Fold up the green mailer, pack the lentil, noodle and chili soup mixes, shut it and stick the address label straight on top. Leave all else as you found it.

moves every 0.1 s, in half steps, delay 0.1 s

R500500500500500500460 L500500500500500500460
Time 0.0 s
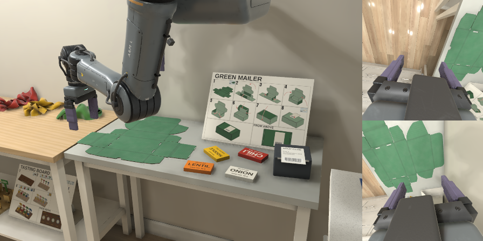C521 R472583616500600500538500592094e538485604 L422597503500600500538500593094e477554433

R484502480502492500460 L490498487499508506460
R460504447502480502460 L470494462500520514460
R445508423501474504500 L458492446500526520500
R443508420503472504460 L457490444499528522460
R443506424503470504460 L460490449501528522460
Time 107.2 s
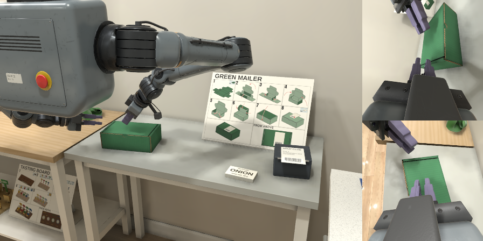C521 R443621569444574539529474592014e544545508 L417622574588525541489593466014e297557550

hold
B499500500
R500498500 B491500499
B476500500
R497502492 B461500500
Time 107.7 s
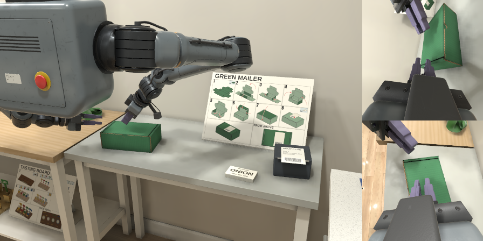C521 R442620568444573539529473592014e544545507 L416621573588525541490594466014e297557548

B452500500
B451500500
B456500500
B468500500
B484500500
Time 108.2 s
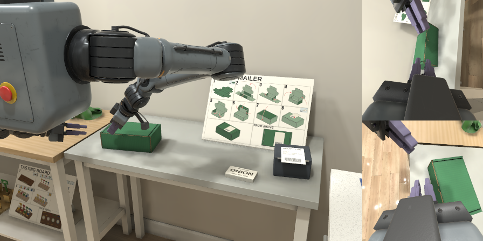C521 R432621541444574539529474592014e534545481 L406622547588525541489593466014e287557523

hold
hold
hold
R499502496498498500500
hold
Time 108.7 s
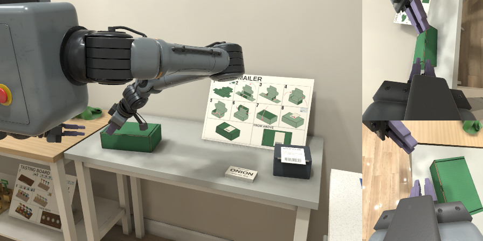C521 R432621542444574539529474592014e534545480 L406622547588525541489593466014e287557522

R500500502500500500500
hold
hold
R542498483505502493516 L506500515493494507500
R587494468512504487500 L512498530488488515500
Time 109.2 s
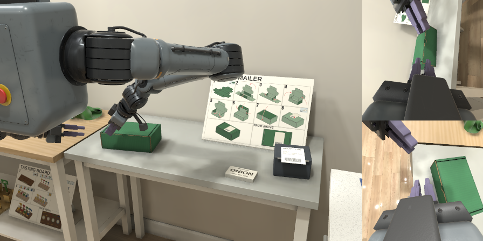C521 R433621541445574539529473592014e533545481 L406622547587526541489593465014e287557522

R607492465514504484500e555478412 L518498530486488516500
R603494464514504484500e548478409 L516498532486488518500
R599494466512504485500e542480402 L512498534486486518500
R599494466512504485500e535482398 L512498534486486518500
R601492464514504484500e525484394 L516498532486486518500
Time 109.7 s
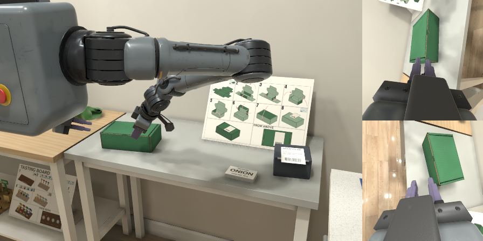C521 R461619531458575550527458586030e547539457 L410621557576546547480585451014e289555526

R601492464514504484500 L516496532486486516500
R599492464512504485500 L512498532486488516500
R599494464512504485500 L512498532486488518500
R601496464512504483500 L512496532486486518500
R601496464512506483500 L512496532486486518500
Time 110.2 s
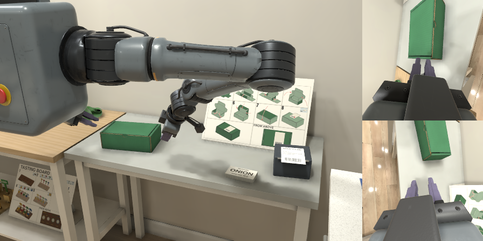C521 R492616520473573562522442578030e551535419 L414620566559565548474572436014e297552536

R599498462512506485500 L512498532486486518500
R599498462514508486500 L512498532486486518500
R601500462514510486500 L512498530486488518500
R601502462512510485500e469492426 L510498530486488518500
R600504460510510485500e470496434 L510496530486486518500e573480541
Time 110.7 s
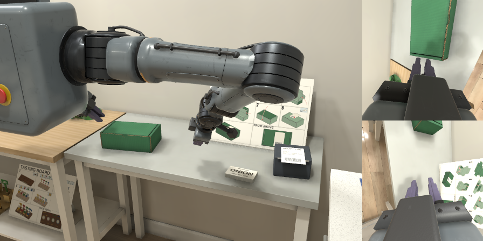C521 R518616511486569571519431570030e545533398 L417619574543578546472560425014e310550546

R600504460512512487500 L510496530483486520500
R600506460512514487500 L512498530483486520500
R598510458512514485500 L513498528486486518500
R598510458512514485500e481498473 L513496528486486518500
R598508458510514487500e483502476 L511496528486486518500e572470521
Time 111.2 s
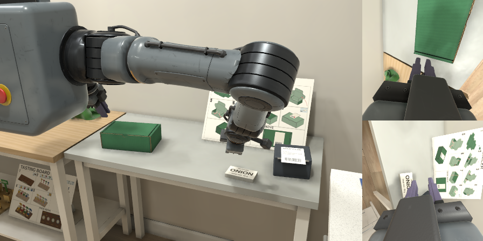C521 R545618499504561579517422560030e538531384 L420618583523589538474544414014e330545555

R600506460512514487500e488502482 L512494530486486518500e576462518
R600508460512516487500e495502491 L513494528488488517500e571458513
R598510458510516487500e498506500 L506496515493492511500
R598508456512514487500 L500498504
R598508456512514485500e514500520
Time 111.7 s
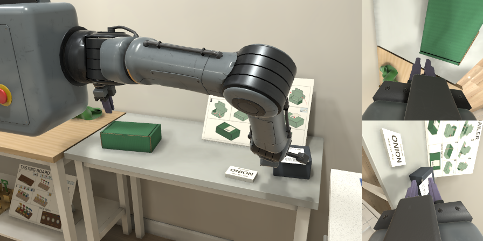C521 R576620487524550584514413548030e536532381 L423617589507595530478531407014e347537560

R592508459510514487500e524494533
R555504477507508493500e517496526
R517502494
hold
hold
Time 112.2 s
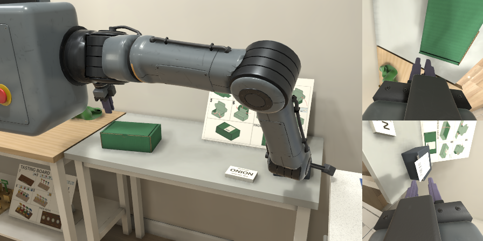C521 R589622481532544584511410542030e539531386 L423617589507595530478531408014e347537559

hold
hold
hold
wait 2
R497508512505512493500
R493516521514522488500e532514554
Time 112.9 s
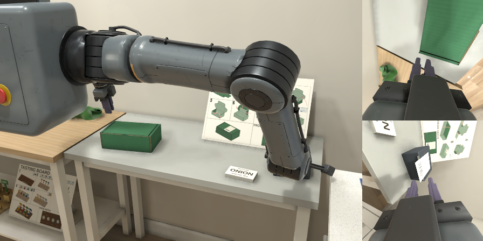C521 R589622481534543584511410542030e539531386 L423617589507595530478531408014e347537559

R497520524524516487500e543530590
R504524517531506490500
R506524515533502490500 L502500500
R504522517533500490500e511590604
R503518527527500493500e496584566
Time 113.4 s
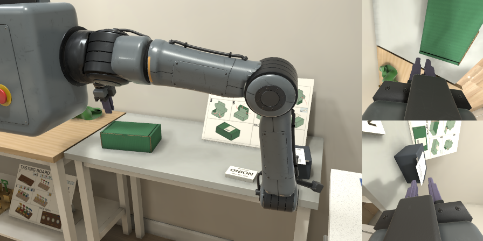C521 R590628487545514588504401514030e548547415 L423617589507595530478531408014e348537559

R504516533519500496500e489564537
R509508537512500498500e489542521
R510502535506500499500e494524515
R507500521e499510510
R503500506e500504500
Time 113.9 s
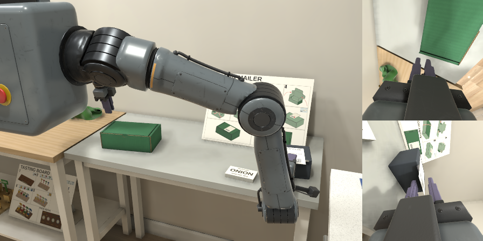C521 R591630495545504589502400503030e546558421 L423617589507595530478531408014e348537559

hold
hold
R500500502500502500470
hold
R500500500
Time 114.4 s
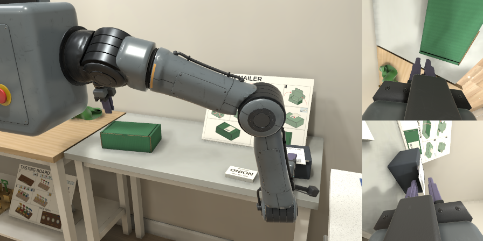C521 R591630496546504589502400504030e546558421 L423617589507595530478531408014e348537559

hold
hold
hold
hold
hold
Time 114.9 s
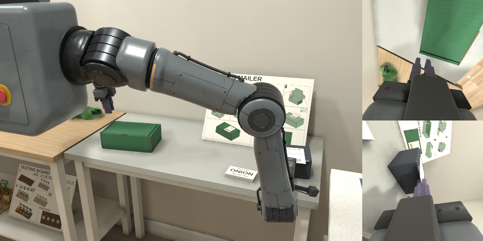C521 R591630496546504589502400504000e546558421 L423617589507595530478531408014e348537559

R500498500
R500492500
R500482500
R498464500e506470470
R494448501e504456450
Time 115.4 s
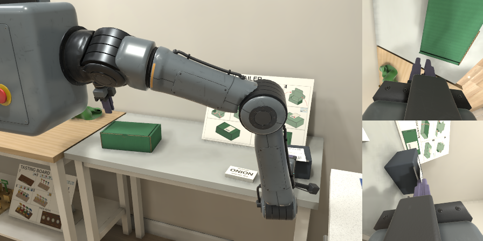C521 R591626496546504589502400503000e547554417 L423617589507595530478531408014e348537559

R472448513
R444460527498498500500
R421478539498498500500
R410494543496498501500
R406500547
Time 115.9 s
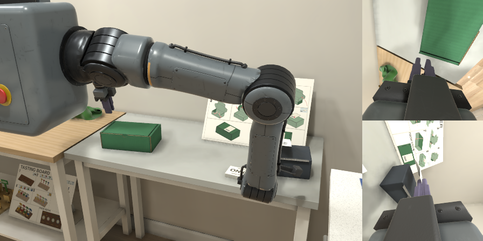C521 R577617502545506589502400505000e548547411 L423617589507595530478531408014e348537559

R404498546498500500500
R404498546496500501500
R404500546e500528536
R406500547496498500500e495538538
R406500547496498500500e490546531
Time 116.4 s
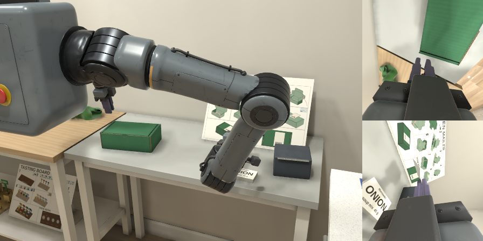C521 R548617516545510589503401510000e547554419 L423617589507595530478531408014e348537559

R404500544496500501500e483558526
R402498546e475570523
R404498546498500502500e467576520
R404500546496500501500e459580519
R404500544e449586518
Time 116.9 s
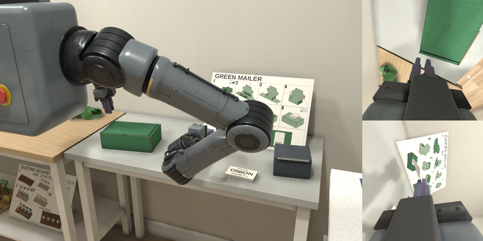C521 R521616529545514588504401514000e539574425 L423617589507595530478531408014e348537559

R404498544498498502500e436590516
R404498546496498501500e422592512
R404500546496500500500e408592513
R406500545496500500500e395588515
R404498544496500501500e384580512
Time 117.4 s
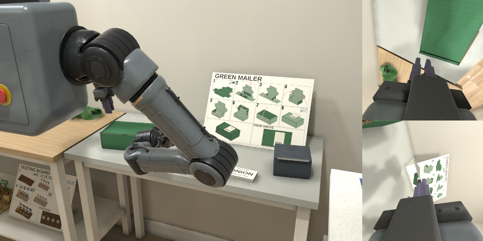C521 R497616541544517588505401517000e522594429 L423617589507595530478531408014e348537559

R404498544e372572512
R404500544498500502500e373556520
R404500544496498501500e376542525
R406496547496498500500e387526536
R404498544496500500500e388514541
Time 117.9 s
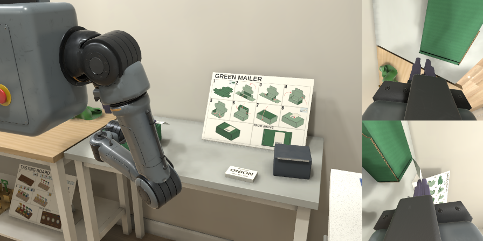C521 R470616553544521588506402520000e487612434 L423617589507595530478531408014e348537559

R404498546496500501500e388506539
R404500546
R410498541498498502500
R446496526
R483500506498500500500
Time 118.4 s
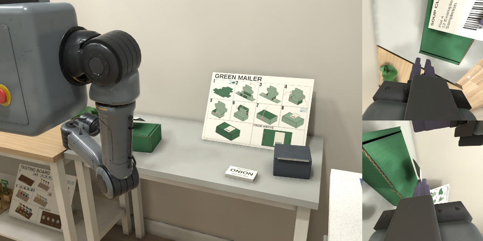C521 R444615566543523587506403523000e457613447 L422617589507595530478531408014e348537560

hold
hold
R500500502
hold
R500508500 L522506499e524492501
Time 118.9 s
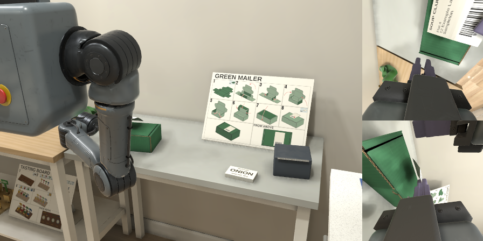C521 R444615566543524587506403524000e456613447 L423617589507595530478531408014e348537560

R498522498 L561514495e564474502
R500530496 L590518493e593476497
R502528496 L596520494e598494490
R500524498 L585530494
R498524498 L569544494
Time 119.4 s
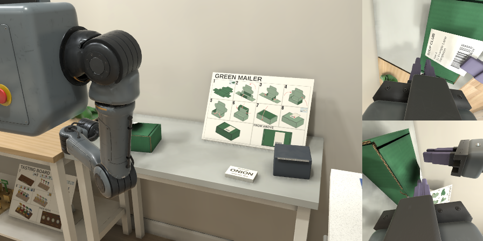C521 R444622565543524587506403524000e457613446 L442622588507595530478531408014e366533559

R498524498 L545542495
R498524498 L518520498500502498500
R498518500 L502506500
L498506502
L500512500
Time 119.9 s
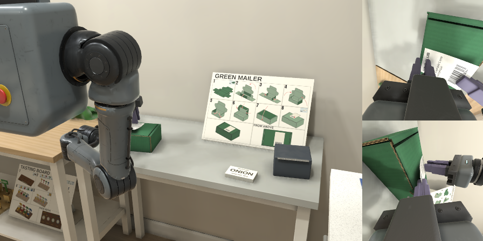C521 R444627565543524587506403524000e457613445 L450629587508595530477531408014e377538556

L502512500
L500512500
R500500498
hold
hold
R500500498500500500510
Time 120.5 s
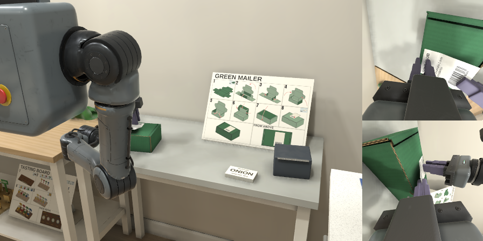C521 R444627565543524587506403524000e457613445 L450630588508595530477531408014e377539556

hold
hold
hold
hold
hold
R499498492
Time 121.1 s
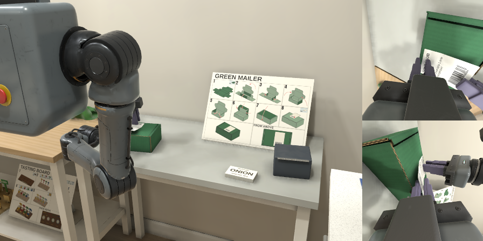C521 R444627565543524587506403524010e457613445 L450630588508595530477531408014e377539556

R496492481
R492492467
R488496450
R485494440e487504440
R484486434e469500422
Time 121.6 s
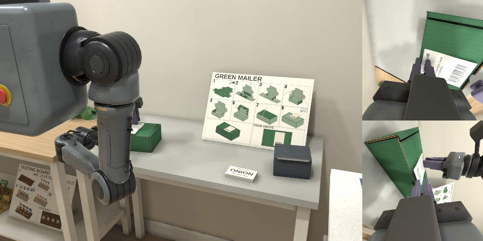C521 R442626556543524587506403524010e457614440 L450630588508595530477531408014e377539556

R483472427e472496420 L500500498
R482456421500500500500e472490420 L500486498
R486458438e472488432 L497482479
R494480471e484492466 L486488448
L485502446
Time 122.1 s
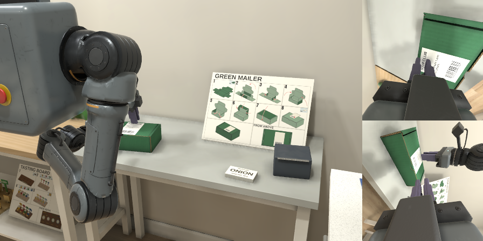C521 R437617538543525587506403524010e449612418 L449627582508595530477531408014e375538556

R500500502 L493516475
L499520494
L500516500
L500508500
hold
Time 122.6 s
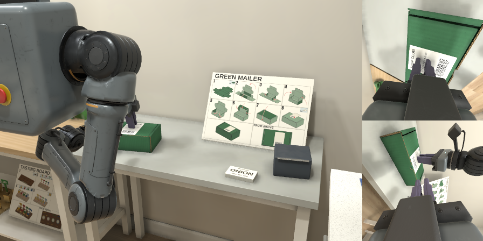C521 R437617538543524587506403524010e449612418 L448630578508595530477531408014e374540556

L500500500
L500484500
L494478481
L486486448e496476503
L485504444e500478502
L492518471e504498499
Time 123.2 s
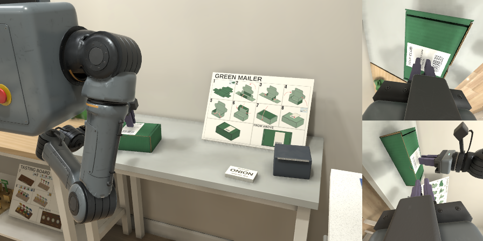C521 R437617538543524587506403524010e449612418 L446627571508595530477531408014e373536557

L499522494e504506499
L500516502e504506499
L500508500e502508498
hold
hold
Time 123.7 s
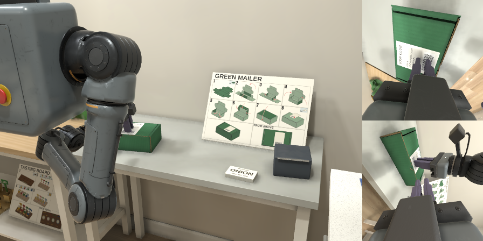C521 R437617538543524587506403524010e449612418 L446631569508595530477531408014e373537557

hold
hold
R500500500500500500540 L496468501500500500536
L486432500e485440508
L458430501e469414508
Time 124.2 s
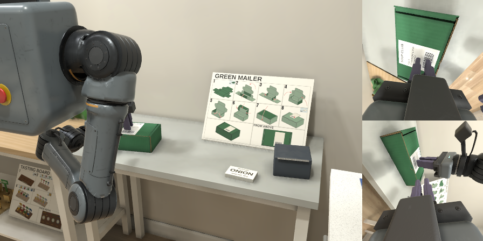C521 R437617538543524587506403524010e449612418 L445626569508595530477531408014e373536557

L432448500e440426509
L418456496e422454509
L416456496e419460504
L420458496e422448496
L426462497e429452491
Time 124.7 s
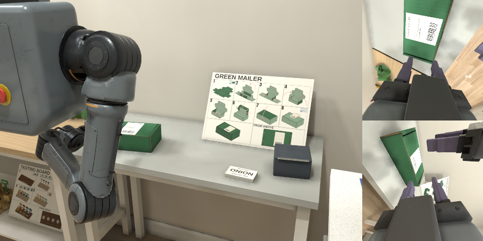C521 R437617538543524587506403524050e449612418 L425611568508595530477531408050e356518559

L454476498e459472493
Le486492498
L502500500
hold
hold
